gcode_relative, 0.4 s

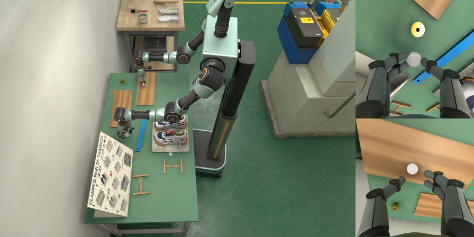R 563 -175 934, 0 0 -100, -42 91 0, 38, tips 0 -28 146, 12 27 146, -12 27 146. L 563 306 925, 0 0 -100, -77 -64 0, 24, tips 0 20 145, 12 -21 146, -12 -20 146. Base. Camera 146 1032 2323, 6 -54 -84, -99 -14 2

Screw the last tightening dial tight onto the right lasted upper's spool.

T1 G91 G1 X-0.6 Y-5.2 Z-5.5 A0.0 B0.1 C-0.5 S37.9
T2 G91 G1 X0.4 Y0.1 Z-0.3 A0.0 B0.0 C0.0 S8.9
